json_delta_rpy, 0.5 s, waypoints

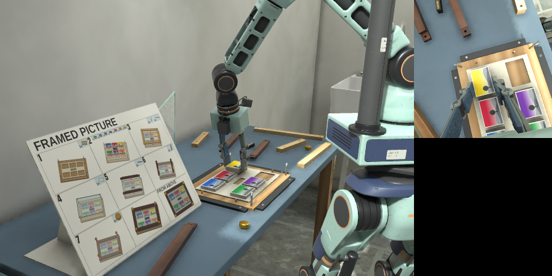R 187 408 46, 24 -19 -95, -61 -80 0, 45. Base. Camera -1103 680 516, 95 -13 -29, -13 -99 2

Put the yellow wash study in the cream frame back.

{"arm": {"position": {"x": -1.3, "y": 0.5, "z": -8.9}, "rotation": {"roll": 0.0, "pitch": -0.4, "yaw": 0.0}, "grip": 0.25}}
